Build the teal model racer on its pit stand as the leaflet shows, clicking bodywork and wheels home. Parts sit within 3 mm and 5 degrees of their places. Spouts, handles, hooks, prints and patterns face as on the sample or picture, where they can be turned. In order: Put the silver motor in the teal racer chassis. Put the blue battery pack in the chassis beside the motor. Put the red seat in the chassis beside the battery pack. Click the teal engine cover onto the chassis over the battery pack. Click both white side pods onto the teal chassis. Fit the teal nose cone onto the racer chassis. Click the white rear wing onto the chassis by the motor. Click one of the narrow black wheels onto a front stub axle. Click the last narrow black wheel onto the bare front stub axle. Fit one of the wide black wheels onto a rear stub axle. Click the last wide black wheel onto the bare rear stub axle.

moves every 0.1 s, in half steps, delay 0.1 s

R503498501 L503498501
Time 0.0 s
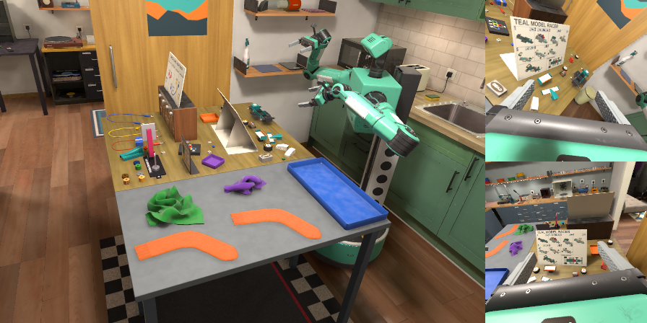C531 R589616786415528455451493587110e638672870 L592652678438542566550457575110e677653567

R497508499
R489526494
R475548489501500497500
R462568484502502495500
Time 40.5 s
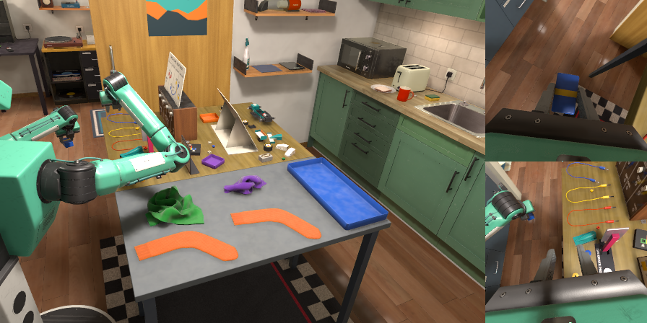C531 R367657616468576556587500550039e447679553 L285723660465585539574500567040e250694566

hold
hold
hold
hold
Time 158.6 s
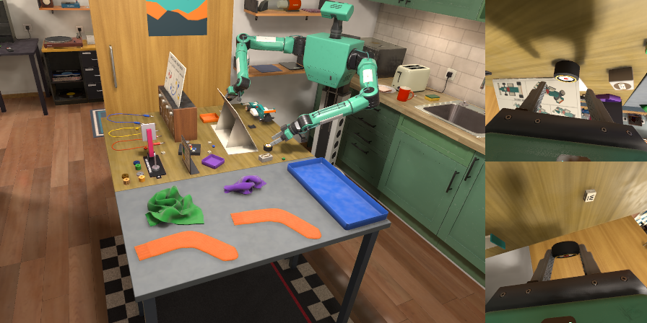C531 R493717836455574550413477456045e513631890 L557724691425564515480499402071e685654699

R548468500473522513500
R551472501472520511500
R552476498472520511500e504494522
R555480499474522510500e503496516
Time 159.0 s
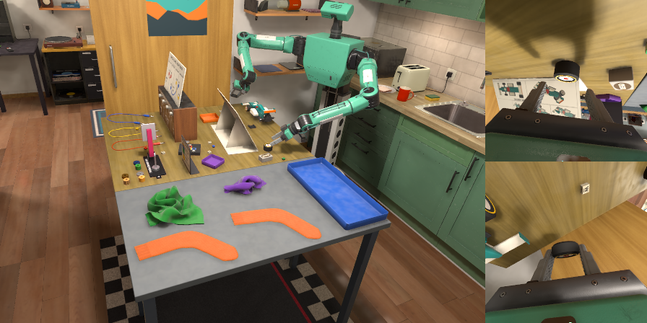C531 R502712836455579542411463474045e514630896 L557724691425564515480499402071e685654699

R556482498474522510500e502500519
R556486498472522511500e503504516
R556488498473520513500
R556492498473520513500
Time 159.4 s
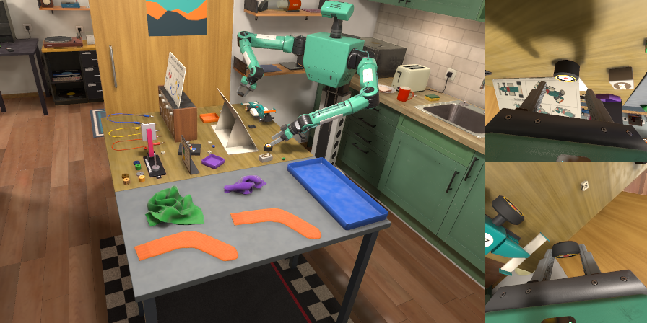C531 R515709835454583531412452500045e515630902 L557724691425564515480499402071e685654699

R556496498472522511500
R556498498472522511500
R557500500472520511500
R557504500472520511500
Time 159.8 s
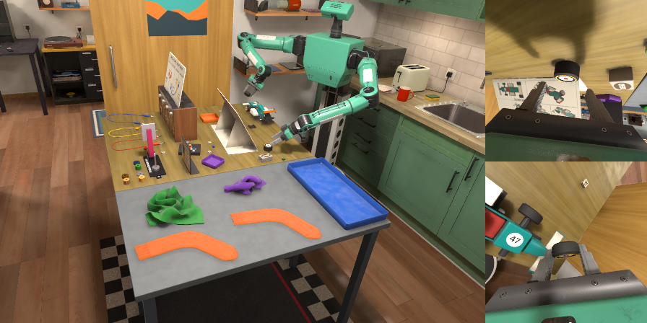C531 R526708835452585522418447521045e516632903 L557724691425564515480499402071e685654699

R556506498472522511500
R556508498472522511500
R554512497472522511500
R555516499473522513500e495530465
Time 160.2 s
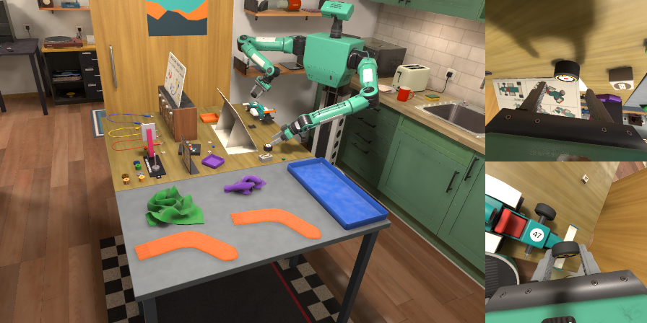C531 R538710835448584512427448545045e515636901 L557724691425564515480499402071e685654699

R553520500475520512500e496532458
R550522499474520510500
R547526498472522511500
R546530499473522513500
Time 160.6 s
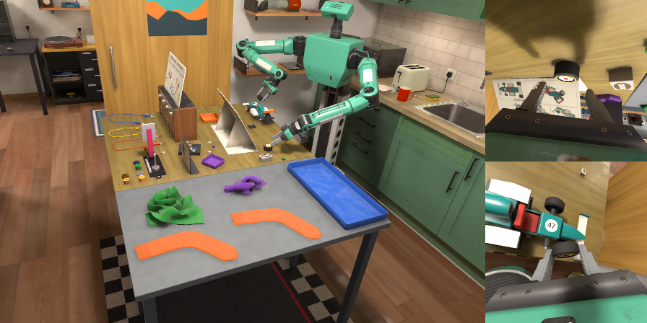C531 R548715834442581504440454565045e515644894 L557724691425564515480499402071e685654699

R541536499473520513500e506550447
R533540496472520511500e507538444
R523544494474520510500e508532446
R510542493479516507500e505518458
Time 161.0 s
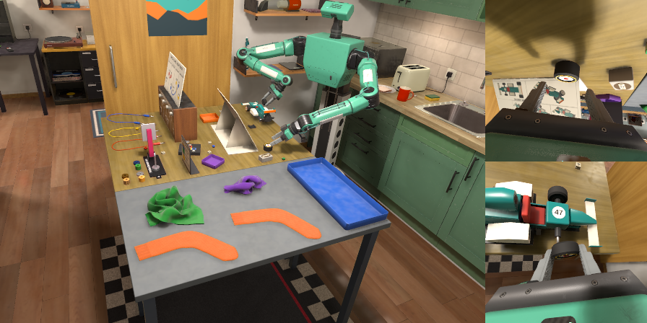C531 R556724833434575497457466584045e516657880 L557724691425564515480499402071e685654699

R497534493487510506500e503510477
R493520494495504503500e501504493
hold
hold
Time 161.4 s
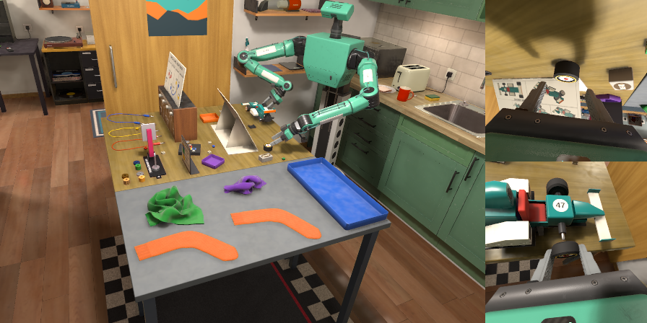C531 R555729832432573496462470587045e517658877 L557724691425564515480500402071e685654699

hold
L497506503
L490518507
L484528509502500499500
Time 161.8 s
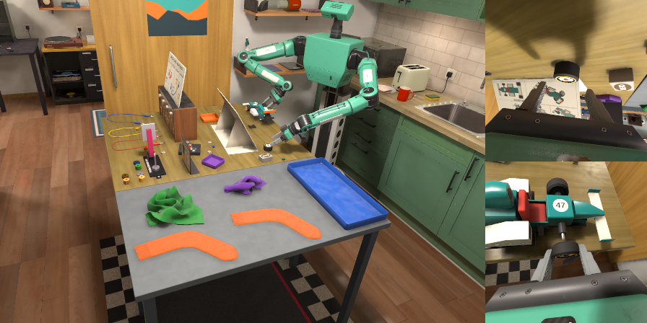C531 R556729832432573496462470587045e517658877 L556725692425564515480499402071e684655699

L482530508
R500498500498502501500 L483530506
R499498498 L485528505
R495498498 L488518503
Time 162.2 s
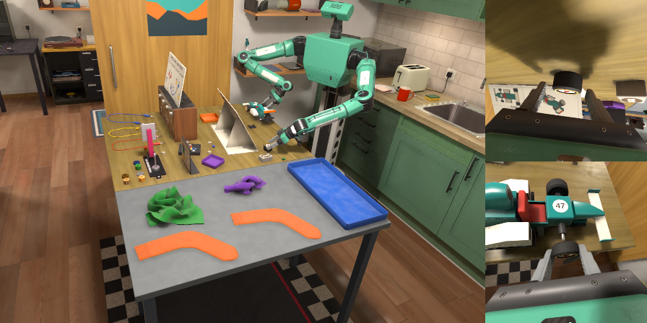C531 R555729831432573496463470588045e517658877 L552733693425564515480501402071e678662702

R489498496 L493510503500498500489
R487498495 L499504503
R489498496
R495498498 L501498502
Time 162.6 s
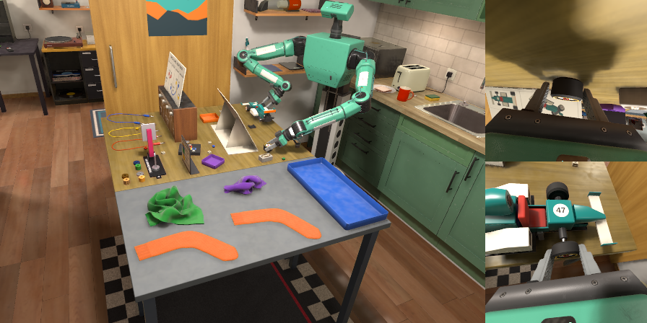C531 R553729830432573496463470588045e517657878 L551735693425564515481501402060e677663703

hold
hold
L503498501500500500460
L503498501500500500460
L501498502500500500460
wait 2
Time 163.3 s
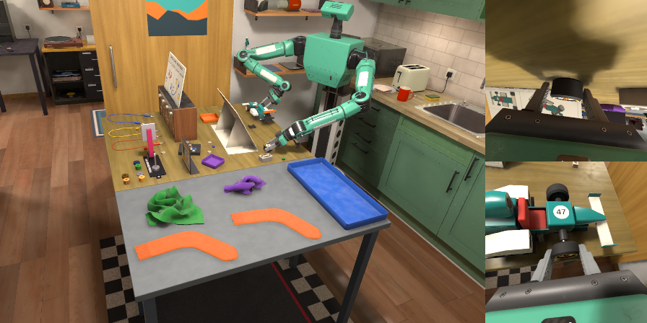C531 R552729830432573496463471588045e516656879 L550735693425564515481501402060e677663703

L503498501498500501460
L503496501498500501490
L503498501500500500490
L501498502501500502490
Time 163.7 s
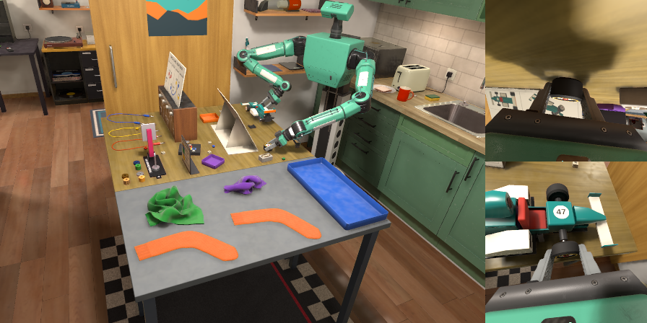C531 R552729830432573496463471588045e516656879 L551735693425564514481500402051e677663703

hold
L503498501500500500500
hold
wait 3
R494498496
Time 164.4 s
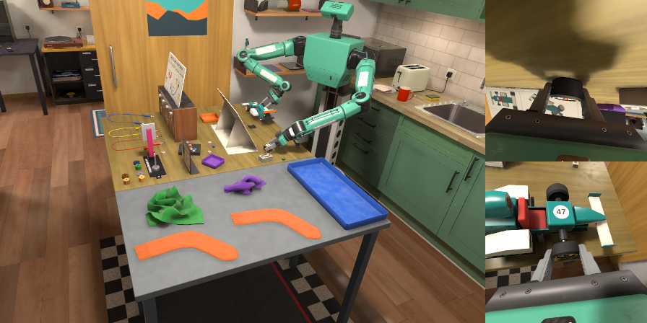C531 R552729830432573496463471588045e516656879 L551735693425564515481500402051e677663703

R486496493
R481496493
R481496493
R480498489
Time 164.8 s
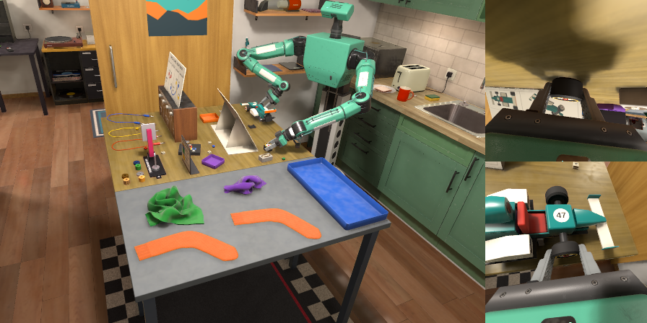C531 R550729829433574496462470588045e516655880 L551735693425564515481500402051e677663703

R475498489
R475498489 L498500501
hold
hold
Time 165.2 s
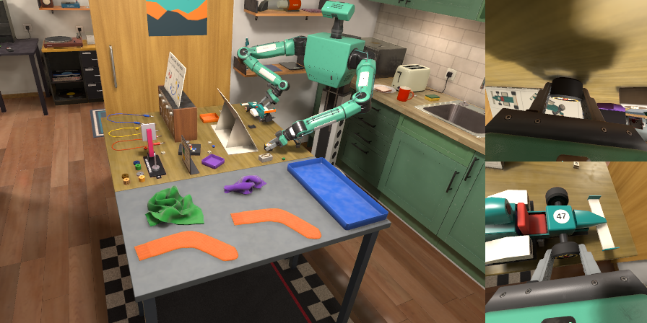C531 R550729829434575496462470588046e516654882 L551734693425564515481500402051e677664704

R478500490
R481500491
R489500496497500503500
R498498501498500501500
R501498502e500496496
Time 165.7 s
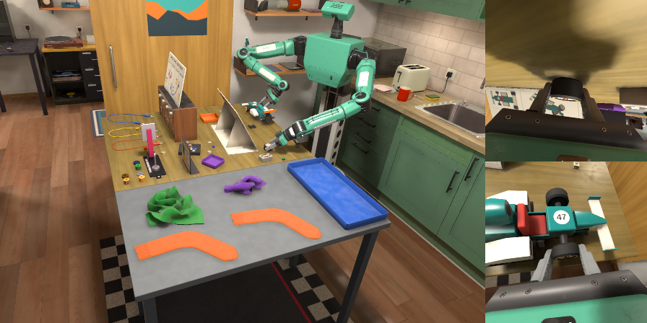C531 R549729829434575496462470587045e516654882 L551735693425564515481500402051e677664704

R501498502500502500510
hold
R503498503
hold
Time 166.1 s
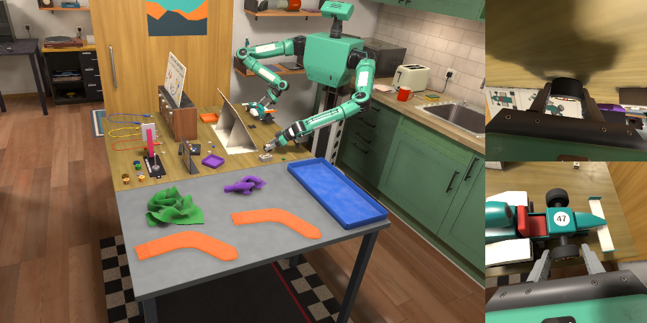C531 R549729829434575497462470588055e516653881 L550735693425564515481500402051e677663703

R505496502
R520490506
R537482509
R543470507501498502500
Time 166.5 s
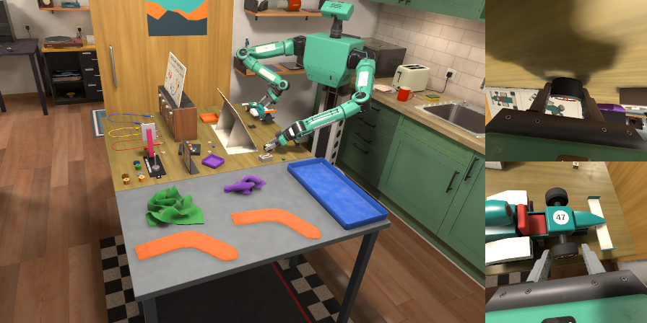C531 R552727830434575496462471588055e516655879 L550735693425564515481500402051e677663703

R539460500505494502500e499490450
R521450484512486503500e493448428
R499442470520480504500e495412421
R483440464525476506500e495410445
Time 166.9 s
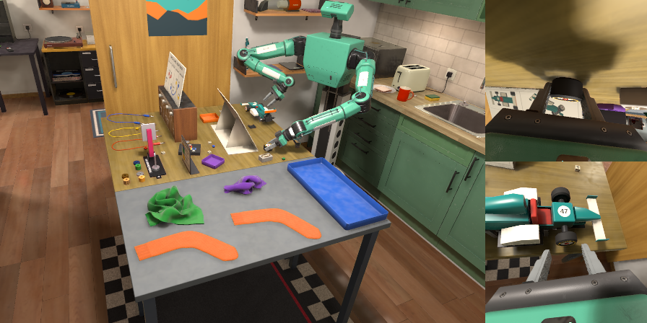C531 R558718828433574496456465583055e515646866 L551735693425564515481500402051e677663703

R473442464526474508500e496422473
R464446464525474506500e498426492
R458450462525474506500e498426501
R455452464526472508500e502430504
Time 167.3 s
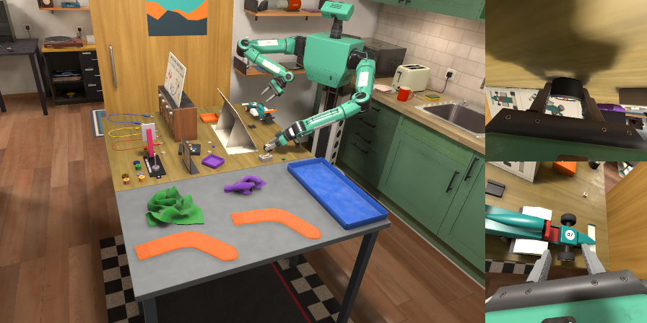C531 R552708821430572497445450567055e515633862 L551735693425564515481500402051e677663703

R453456464526472508500
R447460467525474506500
R444464469525474506500
R440466470526472508500e499460531
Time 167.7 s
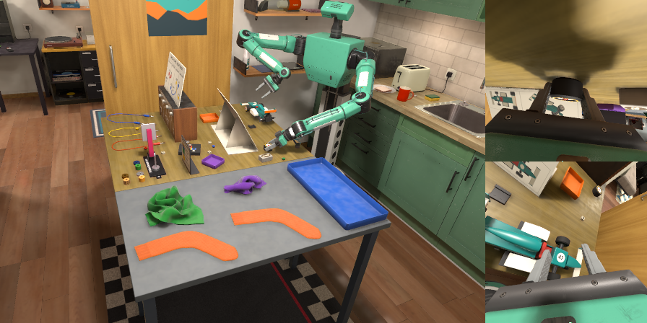C531 R542699813427569496437436544055e515619865 L551735693425564515481500402051e677663703

R439470473526472508515
R436476476526474508500
R435478477525474506500
R434482480525472506500
